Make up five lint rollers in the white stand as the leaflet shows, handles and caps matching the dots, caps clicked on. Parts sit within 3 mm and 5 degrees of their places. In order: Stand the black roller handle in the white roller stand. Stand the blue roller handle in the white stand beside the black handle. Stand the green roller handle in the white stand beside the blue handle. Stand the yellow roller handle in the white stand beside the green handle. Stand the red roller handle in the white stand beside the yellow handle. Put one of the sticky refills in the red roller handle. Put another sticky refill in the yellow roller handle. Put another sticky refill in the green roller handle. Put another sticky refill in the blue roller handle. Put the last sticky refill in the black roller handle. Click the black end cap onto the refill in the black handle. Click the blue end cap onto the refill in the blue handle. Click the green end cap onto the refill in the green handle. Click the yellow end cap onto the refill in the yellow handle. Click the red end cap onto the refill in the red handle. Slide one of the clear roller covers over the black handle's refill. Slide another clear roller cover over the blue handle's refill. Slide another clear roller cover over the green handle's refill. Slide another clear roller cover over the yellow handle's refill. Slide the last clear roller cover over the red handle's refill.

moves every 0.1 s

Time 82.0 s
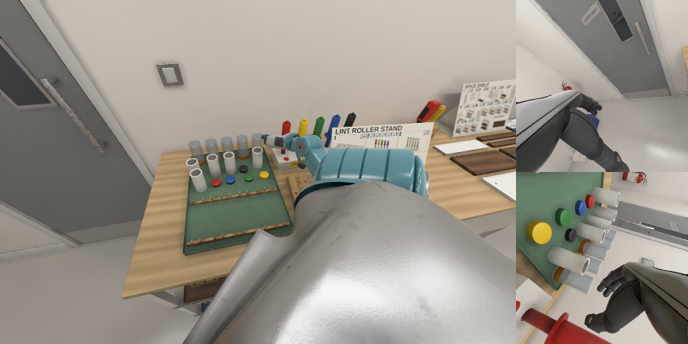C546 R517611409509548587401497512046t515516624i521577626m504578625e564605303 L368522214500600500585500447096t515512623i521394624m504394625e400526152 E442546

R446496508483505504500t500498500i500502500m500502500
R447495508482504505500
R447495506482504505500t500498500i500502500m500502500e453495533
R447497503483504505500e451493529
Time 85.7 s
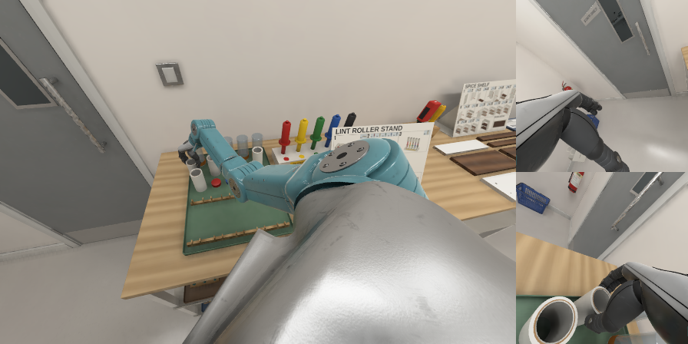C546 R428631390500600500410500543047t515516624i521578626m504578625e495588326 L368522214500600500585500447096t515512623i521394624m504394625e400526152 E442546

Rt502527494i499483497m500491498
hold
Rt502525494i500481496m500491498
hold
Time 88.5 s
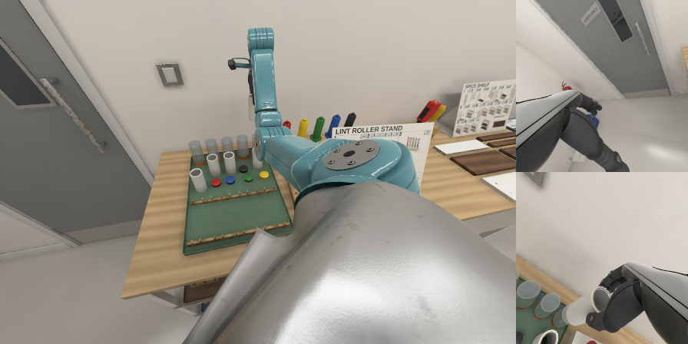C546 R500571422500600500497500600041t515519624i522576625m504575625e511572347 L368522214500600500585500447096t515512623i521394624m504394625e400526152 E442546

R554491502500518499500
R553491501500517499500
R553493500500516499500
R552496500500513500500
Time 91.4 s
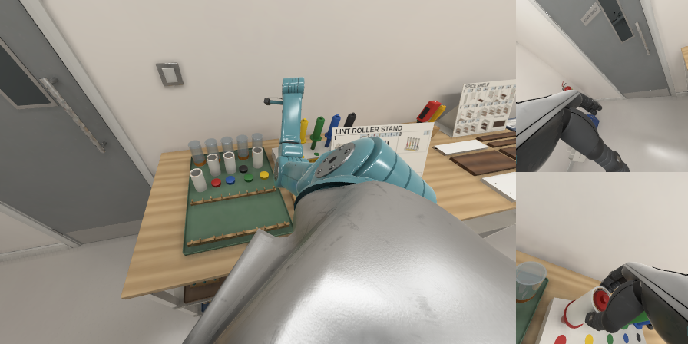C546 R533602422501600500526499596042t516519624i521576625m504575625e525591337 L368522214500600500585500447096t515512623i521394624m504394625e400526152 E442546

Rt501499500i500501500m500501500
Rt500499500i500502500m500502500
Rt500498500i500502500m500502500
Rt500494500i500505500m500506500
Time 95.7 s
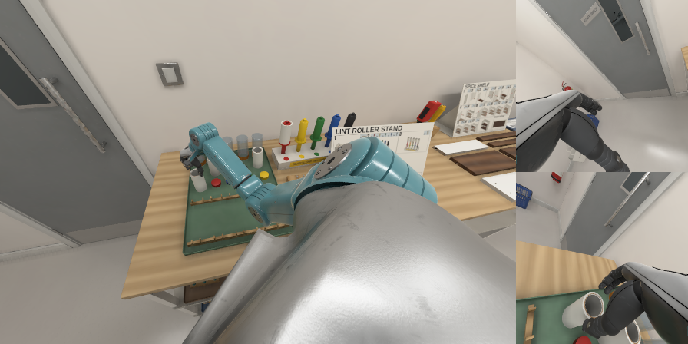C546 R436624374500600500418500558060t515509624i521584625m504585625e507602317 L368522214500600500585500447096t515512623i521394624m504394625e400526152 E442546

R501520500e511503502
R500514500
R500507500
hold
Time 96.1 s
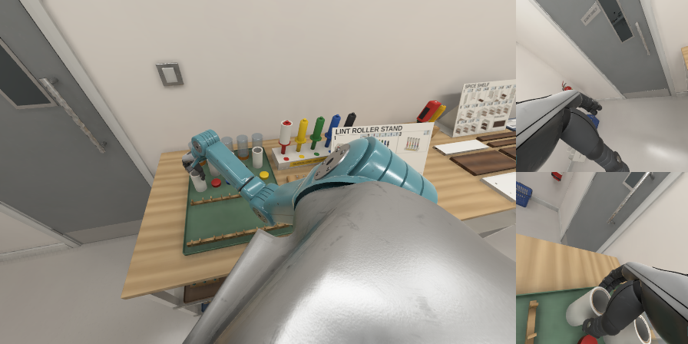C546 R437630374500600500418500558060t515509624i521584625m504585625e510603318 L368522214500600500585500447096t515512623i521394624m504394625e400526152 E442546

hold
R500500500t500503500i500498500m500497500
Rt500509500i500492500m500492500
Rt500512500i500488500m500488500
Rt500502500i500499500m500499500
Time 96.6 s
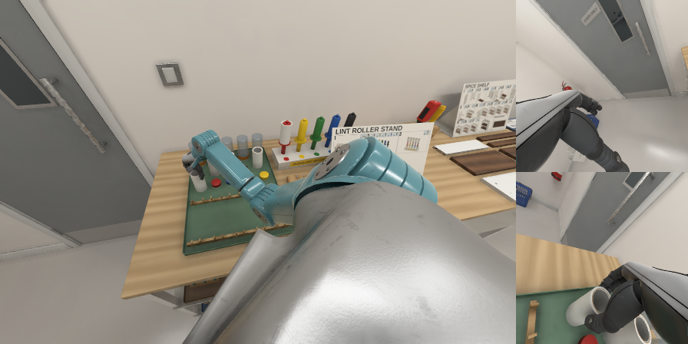C546 R437630374500600500418500558045t515516624i521577626m504576625e510603317 L368522214500600500585500447096t515512623i521394624m504394625e400526152 E442546

Rt501509499i500495499m500499500
Rt501519497i500489498m500496499
Rt502526494i500484497m500492498
Ri500484497
Rt502525494i499481496m500490498
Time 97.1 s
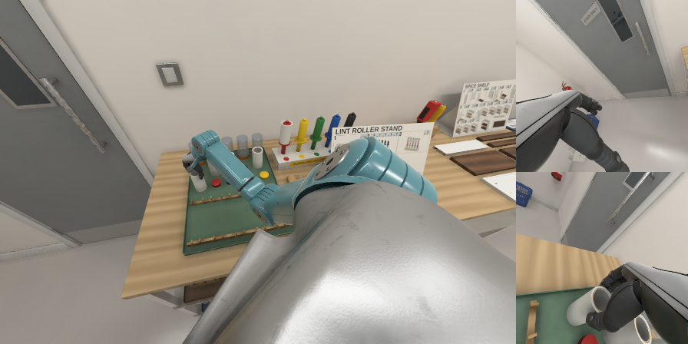C546 R437631374500600500418500558042t515520624i521577625m504577625e510603317 L368522214500600500585500447096t515512623i521394624m504394625e400526152 E442546

hold
hold
R500487500
R500472501
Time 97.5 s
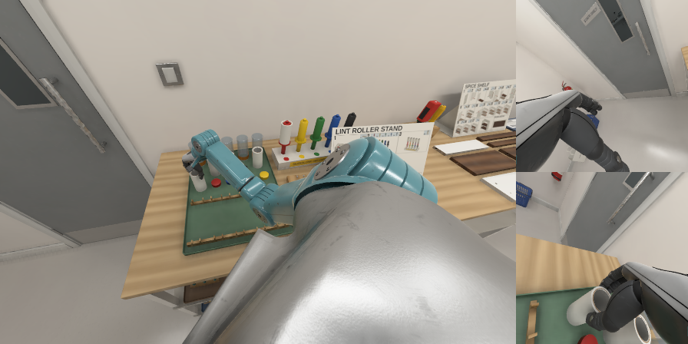C546 R437630374500600500418500558041t515519624i521576625m504576625e510602318 L368522214500600500585500447096t515512623i521394624m504394625e400526152 E442546

R501458503500501500500
R503450505500502500500
R507446508500503500500
R510446513500503500500
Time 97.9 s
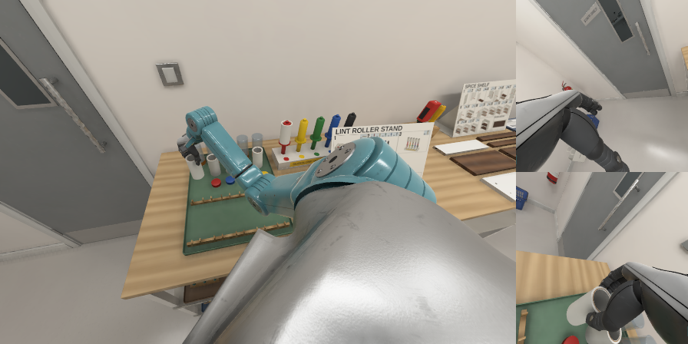C546 R438609376500600501420499560041t515519624i521576625m504576625e506597324 L368522214500600500585500447096t515512623i521394624m504394625e400526152 E442546

R513449518500503500500
R517452523500504499500
R522459529499504499500
R525464534499503500500
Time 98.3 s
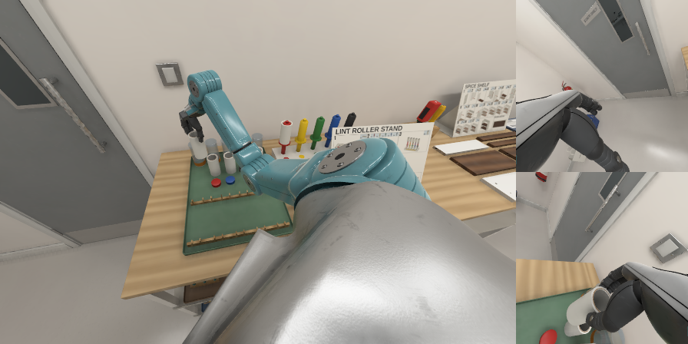C546 R445589385500600500423500564041t515519624i521576625m504576625e504586334 L368522214500600500585500447096t515512623i521394624m504394625e400526152 E442546

R528471538500503500500
R530478541500504500500
R532484542500504500500
R534488543501504500500
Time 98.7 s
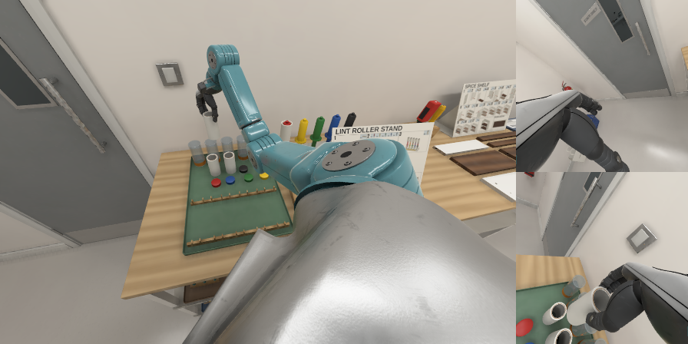C546 R458579402500600499427501568041t515519624i521576625m504576625e508576343 L368522214500600500585500447096t515512623i521394624m504394625e400526152 E442546

R537489541501503500500
R539490538501503500500
R542489535501504500500
R545489531500504500500
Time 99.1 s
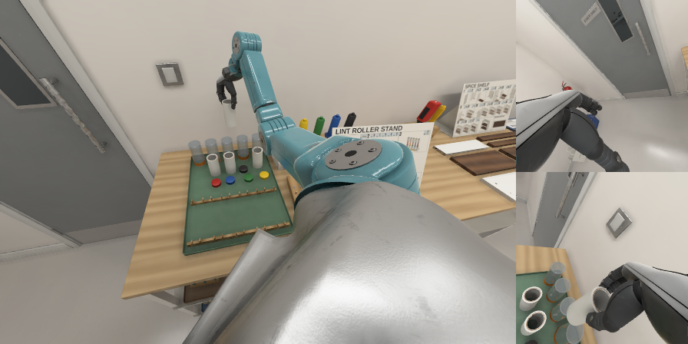C546 R474574419500600500430500572041t515519624i521576625m504576625e515567350 L368522214500600500585500447096t515512623i521394624m504394625e400526152 E442546

R548489526500504500500
R551489521501504500500
R552489516501503500500
R553489511501503500500
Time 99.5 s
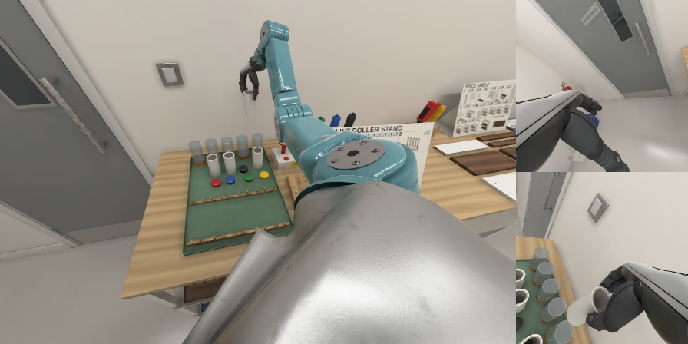C546 R493570428500600500434500575041t515519624i521576625m504576625e526560354 L368522214500600500585500447096t515512623i521394624m504394625e400526152 E442546

R554490506500504500500
R555490502500504499500e525495501
R555490499500504499500e525496500
R555492497500504500500e526497499
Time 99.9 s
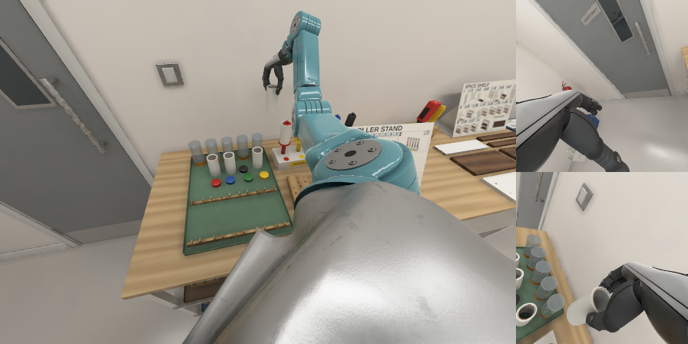C546 R519565430500600500438500579041t515519624i521576625m504576625e537558355 L368522214500600500585500447096t515512623i521394624m504394625e400526152 E442546

R555493496500503500500
R555495495500503500500
R555500495499503499500
R552506496500503499500
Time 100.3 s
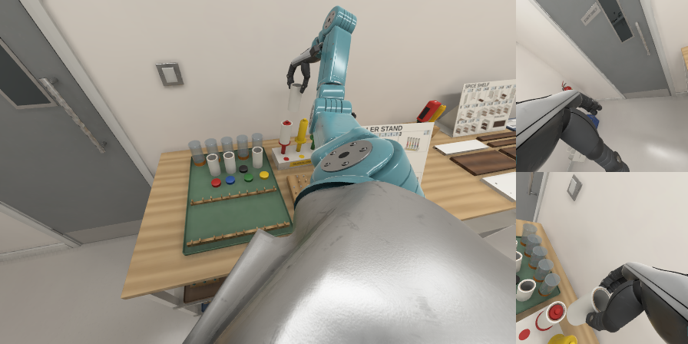C546 R542564428499600500442500581041t515519624i521576625m504576625e548556354 L368522214500600500585500447096t515512623i521394624m504394625e400526152 E442546

R537513497
R520517498
R508513500
R502505500
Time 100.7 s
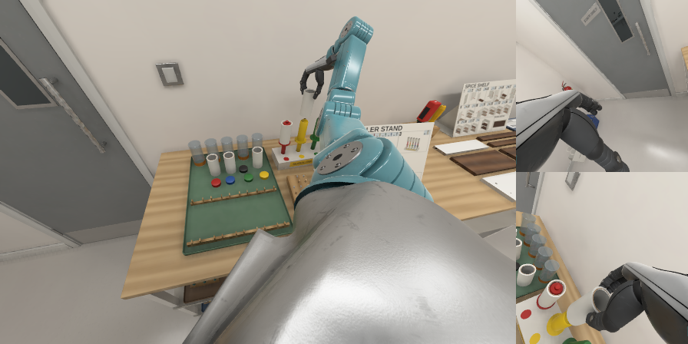C546 R553569427500600501443499582041t515519624i521576625m504576625e552558352 L368522214500600500585500447096t515512623i521394624m504394625e400526152 E442546

hold
hold
R500509499499500500500
R500518498
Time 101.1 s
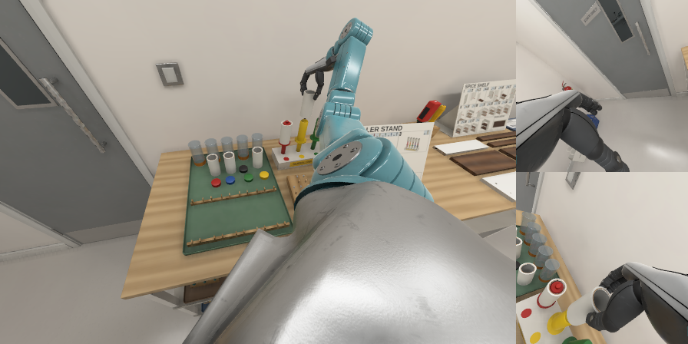C546 R554570427500600500443500582041t515519624i521576625m504576625e552559352 L368522214500600500585500447096t515512623i521394624m504394625e400526152 E442546

R500520498499500499500
R500517499
R500519500
R499525500
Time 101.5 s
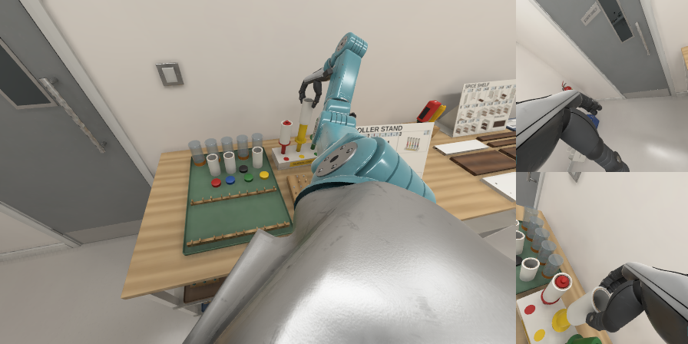C546 R554579427501600499443501582041t515519624i521576625m504576625e551565350 L368522214500600500585500447096t515512623i521394624m504394625e400526152 E442546

R500533500
R500538499
R500537499
R500532500
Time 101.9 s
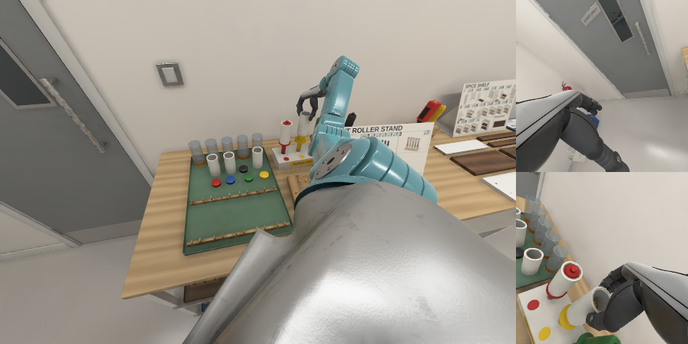C546 R553594426501600499443501582041t515519624i521576625m504576625e549573347 L368522214500600500585500447096t515512623i521394624m504394625e400526152 E442546

R500524500
R500516500
R500508500
hold
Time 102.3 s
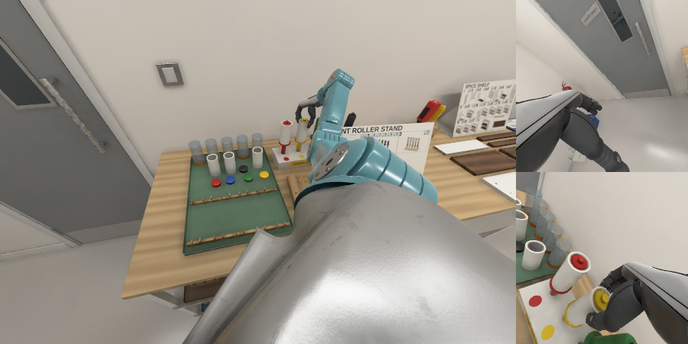C546 R554601427501600499443501582042t515519624i521576625m503576625e549576346 L368522214500600500585500447096t515512623i521394624m504394625e400526152 E442546

hold
Rt501513498i499491499m501495499
Rt500499500i500499500m500499500
Ri500501500m500501500
Rt500499500i500502500m500502500
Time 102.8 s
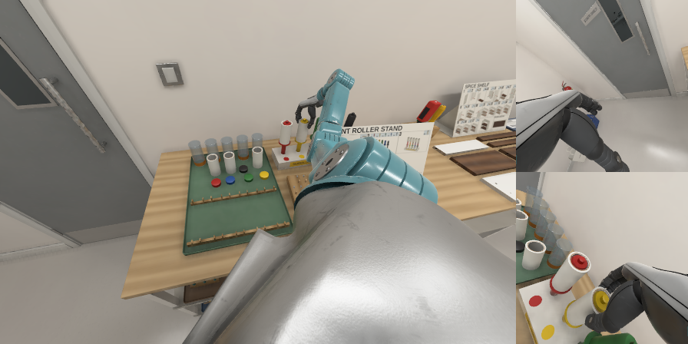C546 R554601426501600499443501582045t515516624i521577625m504576625e549576346 L368522214500600500585500447096t515512623i521394624m504394625e400526152 E442546

Rt500499500i500503500m500503500
Rt500498500i500503500m500503500
Rt500492500i500507500m500507500
Rt501494500i500505500m500505500
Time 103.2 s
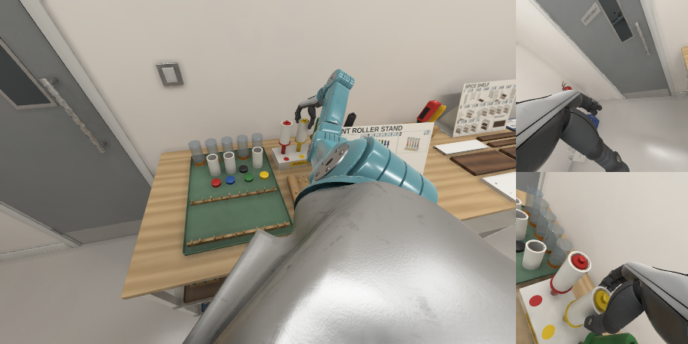C546 R554602426501600499443501582052t514514625i521581625m504581625e549576345 L368522214500600500585500447096t515512623i521394624m504394625e400526152 E442546

Ri500502500m500503500
hold
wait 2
R500488500
R498475500
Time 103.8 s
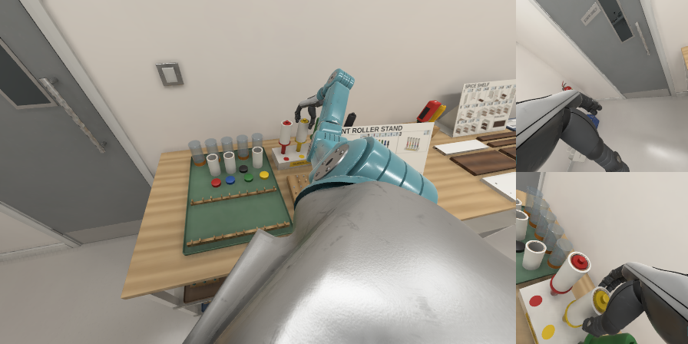C546 R554600426501600499443501582059t515510625i521583625m504584625e549576346 L368522214500600500585500447096t515512623i521394624m504394625e400526152 E442546

R489464501500499501500
R478462501500498501500
R464472501500496500500
R453486502500494500500m501500500
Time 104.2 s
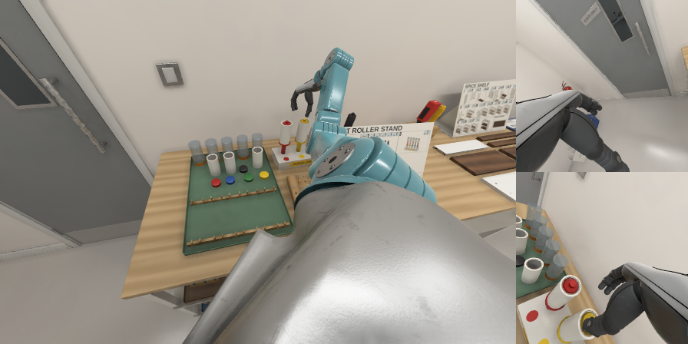C546 R547587427500600499442501581059t515510625i521583625m503584625e546571349 L368522214500600500585500447096t515512623i521394624m504394625e400526152 E442546

R448498502500493501500e475501504
R447504501500493501500
R447507500500493500500
R447509499500493500500
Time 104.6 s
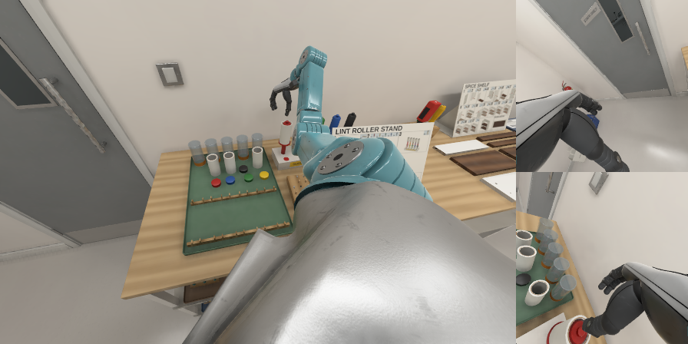C546 R522587427501600499433501574059t515510624i521583625m504584625e536572350 L368522214500600500585500447096t515512623i521394624m504394625e400526152 E442546

R448510496500493501500
R448510494500493501500
R449510490500493501500
R449511487500493501500i500501500
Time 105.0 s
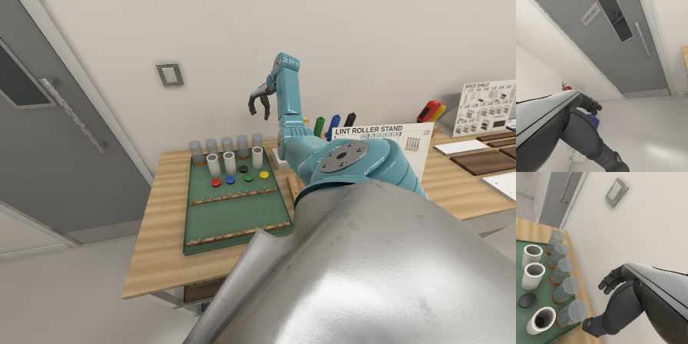C546 R500591424501600499426501567059t515510624i521583625m504584625e526574348 L368522214500600500585500447096t515512623i521394624m504394625e400526152 E442546

R450510484500493501500
R451510481500493500500
R453510478500493500500
R454510476500493501500t500499500m500501500
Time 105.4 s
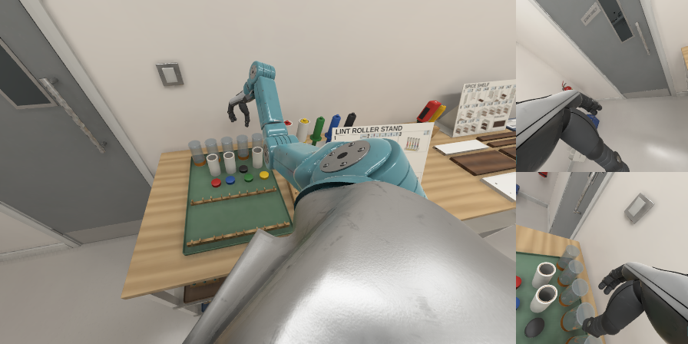C546 R481595418501600499420501560059t515510624i521584625m504584625e516579344 L368522214500600500585500447096t515512623i521394624m504394625e400526152 E442546

R456511474500493501500e477513485
R456513473500493500500
R457518473500493500500
R460523475500493500500
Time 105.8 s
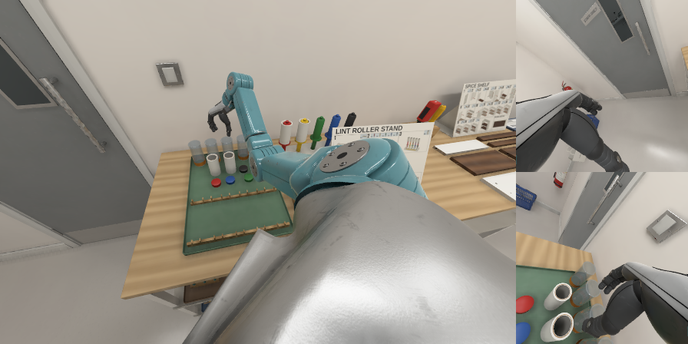C546 R460601405501600500413501550060t515509624i521584625m504585625e507584338 L368522214500600500585500447096t515512623i521394624m504394625e400526152 E442546

R467531478500494501500
R474536483500495501500
R484535490
R493527496500498500500
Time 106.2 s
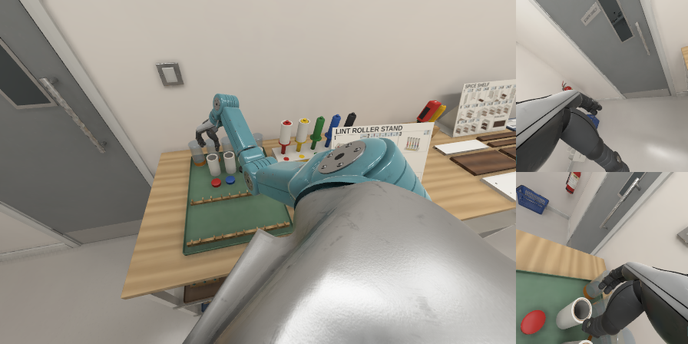C546 R449614398500600500410500544060t515509624i521584625m504585625e504589332 L368522214500600500585500447096t515512623i521394624m504394625e400526152 E442546

R499515499
hold
R500500500
hold
R500501500
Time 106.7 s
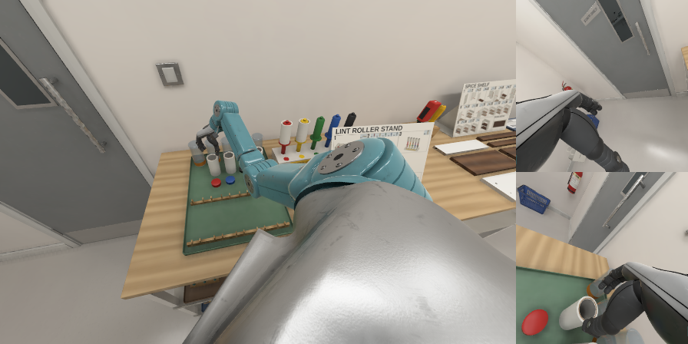C546 R448618398500600500410500543060t515509624i521584625m504585625e505590331 L368522214500600500585500447096t515512623i521394624m504394625e400526152 E442546

R501508500
R501515500
R501521500
R500524500501501500500
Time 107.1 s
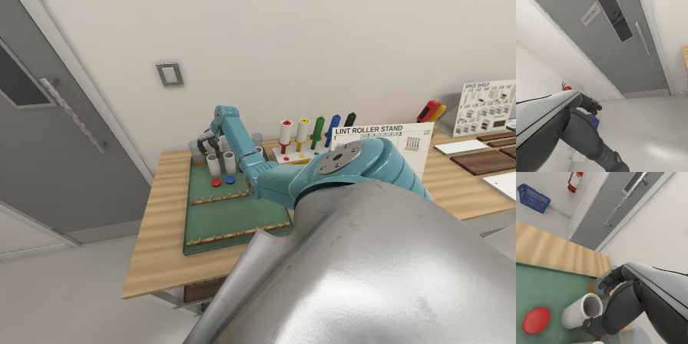C546 R449624398500600499410500543060t515509624i521584625m504585625e505591330 L368522214500600500585500447096t515512623i521394624m504394625e400526152 E442546

R500521500
R500514500
R501508500
R500503500
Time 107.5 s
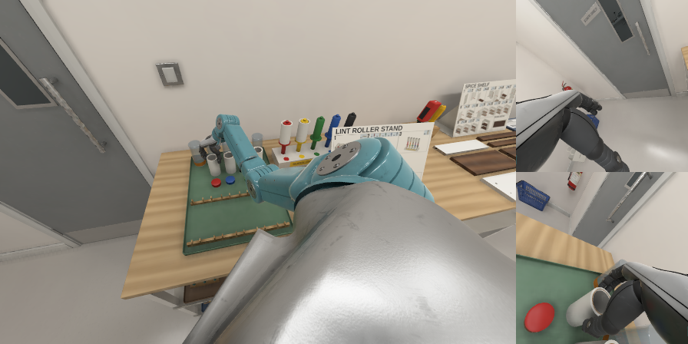C546 R449630398500600500410500544060t515509624i521584625m504585625e506593329 L368522214500600500585500447096t515512623i521394624m504394625e400526152 E442546

hold
Rt500503500i500497500m500497500
Rt500508500i500492500m500492500
Rt500512500i500488500m500488500
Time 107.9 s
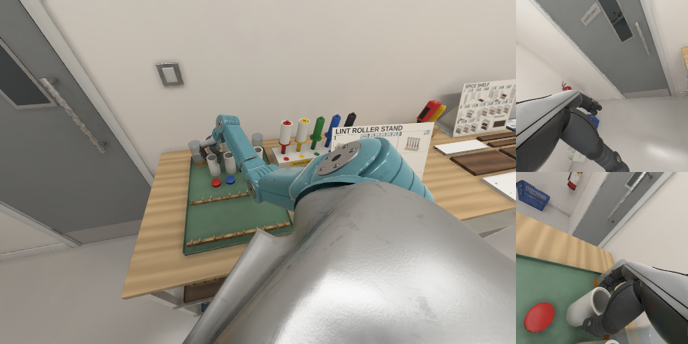C546 R449631398500600500410500544055t515512625i521581625m504582625e506593329 L368522214500600500585500447096t515512623i521394624m504394625e400526152 E442546

Rt500502500i500497500m500496500
Rt500506499i500496499m500499499
Rt501516497i500491498m500498499
Rt502526494i499484497m500493498
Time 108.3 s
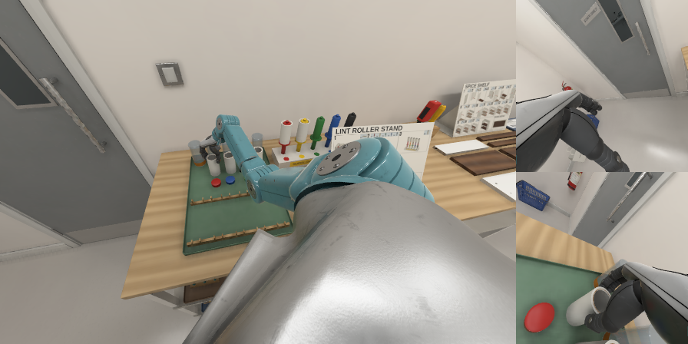C546 R449631398500600500410500544044t515517624i521576625m504577625e506593329 L368522214500600500585500447096t515512623i521394624m504394625e400526152 E442546

hold
Rt502525494i499481496m500490498
hold
hold
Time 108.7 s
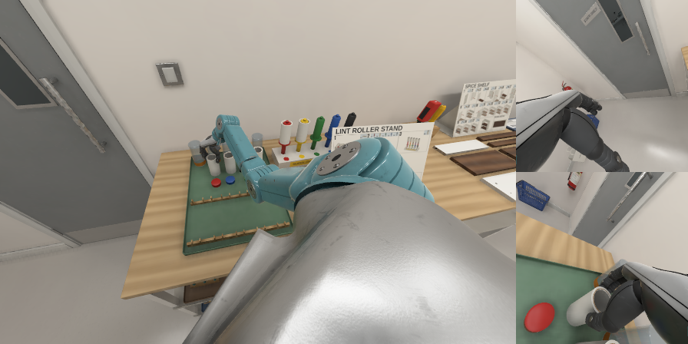C546 R449631398500600500410500544041t515518624i521575625m504575625e506593329 L368522214500600500585500447096t515512623i521394624m504394625e400526152 E442546

Rm500492498
hold
R500498500
R500489500
R500477500
R500464501
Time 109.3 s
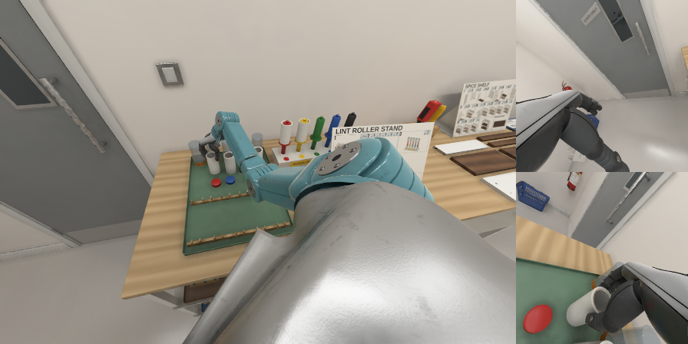C546 R449626398500600500410500544041t515518624i521575625m504575625e506592329 L368522214500600500585500447096t515512623i521394624m504394625e400526152 E442546

R501456501e493488508
R503451501e492486509
R505451501
R508452503
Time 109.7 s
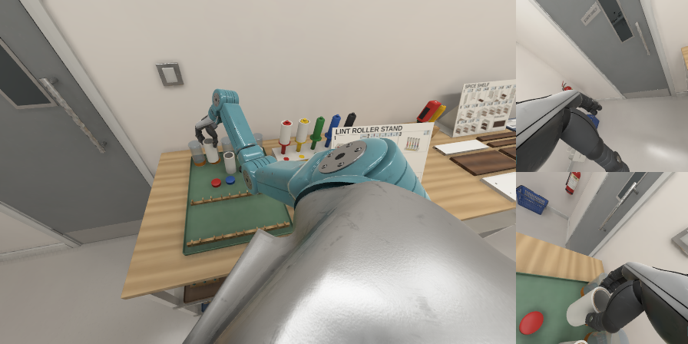C546 R450606398500600501410500544041t515518624i521575625m504575625e503587333 L368522214500600500585500447096t515512623i521394624m504394625e400526152 E442546

R509454503
R507464502
R505476501
R502489501
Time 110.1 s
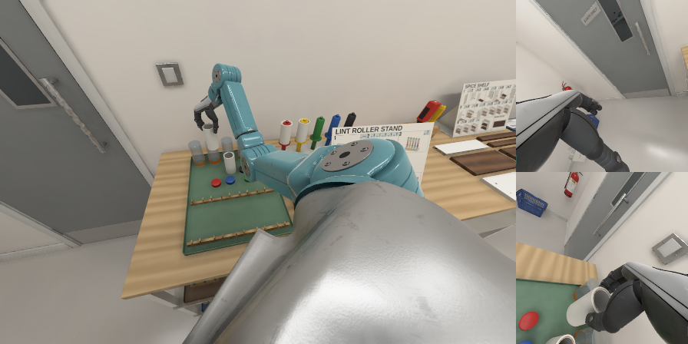C546 R453592399500600500410500544041t515518624i521575625m504575625e503581338 L368522214500600500585500447096t515512623i521394624m504394625e400526152 E442546

hold
R500500500
hold
B499499500
B493494500
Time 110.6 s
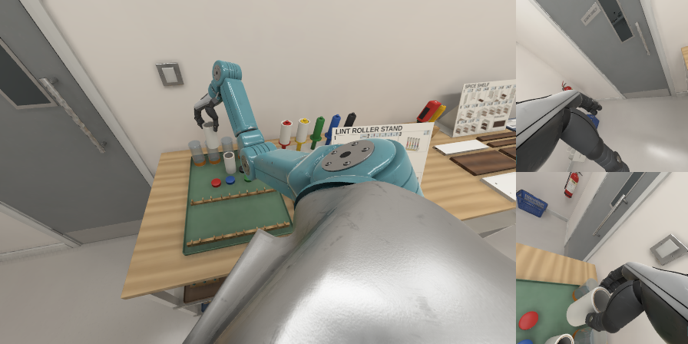C546 R453590399500600500410500544041t515518624i521575625m504575625e503580338 L368522214500600500585500447096t515512623i521394624m504394625e400526152 E442546

B483485500
B473475500
B464467499
B460463499
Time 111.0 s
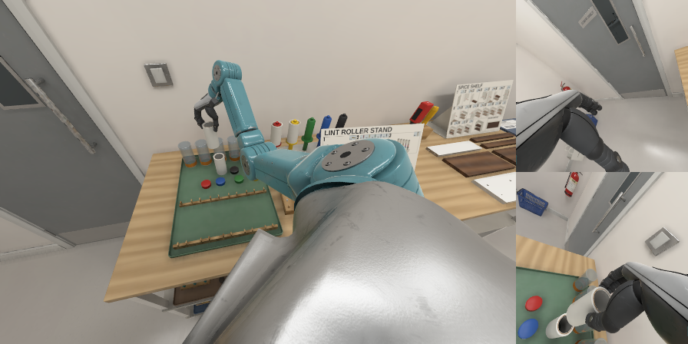C546 R453590399500600500410500544041t515518624i521575625m504575625e503580338 L368522214500600500585500447096t515512623i521394624m504394625e400526152 E442546

B461464499
B466469500
B475477500
B486487500
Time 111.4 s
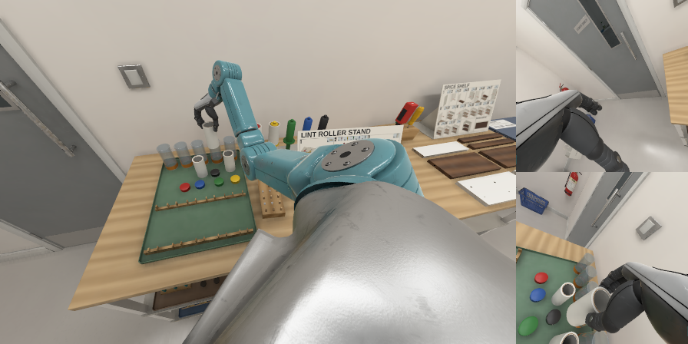C546 R453590399500600500410500544041t515518624i521575625m504575625e503580338 L368522214500600500585500447096t515512623i521394624m504394625e400526152 E442546

hold
hold
hold
hold
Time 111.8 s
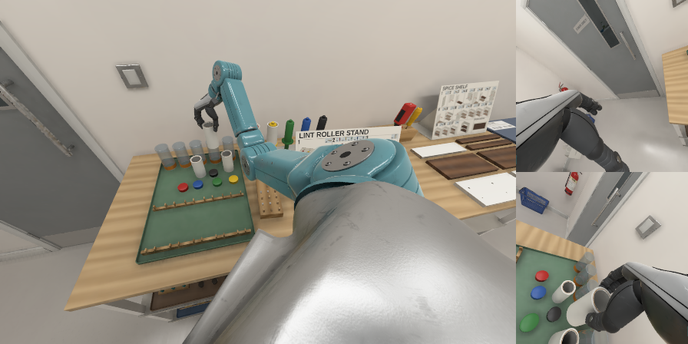C546 R453590399500600500410500544041t515518624i521575625m504575625e503580338 L368523214500600500585500447096t515512623i521394624m504394625e400526152 E442546

hold
hold
hold
R504492506500501500500
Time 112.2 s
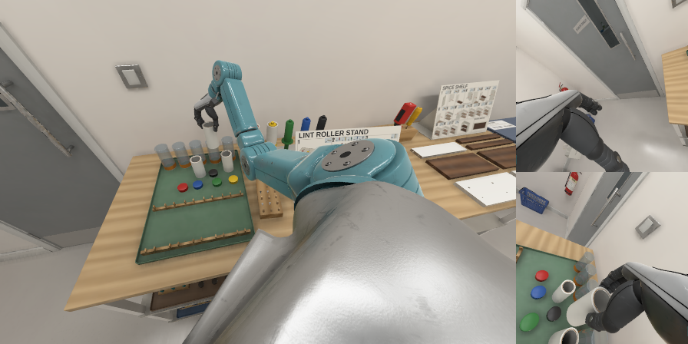C546 R453590399500600500410500544041t515518624i521575625m504575625e503580338 L368522214500600500585500447096t515512623i521394624m504394625e400526152 E442546

R511484515500504500500
R518482526500509500500
R522484533500514500500
R525487536500518500500
